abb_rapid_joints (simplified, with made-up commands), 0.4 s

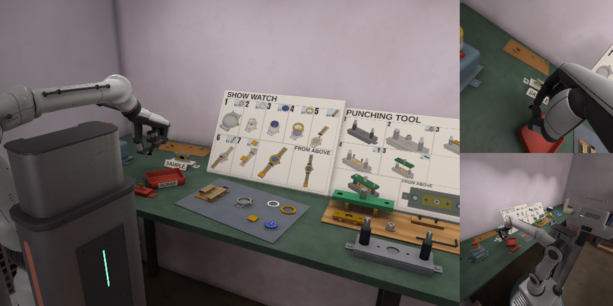R joints 84 -21 114 -18 56 -10, 122 -460 88, 1 -3 -100, 4 -100 3, 0, tips 24 56 154, 27 78 157, 9 64 89, -15 61 79, -31 59 72. Torso joints 193. Base. Camera -793 345 539, 54 -77 -35, -82 -57 0
MoveAbsJ [83.9,-21.0,114.1,-17.9,56.3,-9.8], v10, fine, tool0;
g_MoveTo 0.0;
Set_thumb [24.5,56.0,154.4];
Set_index [26.6,77.7,156.7];
Set_middle [9.3,63.9,89.2];
Set_ring [-14.7,61.0,79.5];
Set_little [-31.2,59.2,72.3];
Set_torso [193.0];
Set_base [0.0,0.0,0.0];

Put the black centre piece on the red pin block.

MoveAbsJ [92.5,-35.6,124.5,-13.4,62.6,-22.5], v300, fine, tool0;
g_MoveTo 0.4;
Set_thumb [25.3,61.0,152.3];
Set_index [27.3,72.2,153.9];
Set_middle [9.3,63.5,89.0];
Set_ring [-14.6,60.7,79.5];
Set_little [-30.3,58.7,72.8];
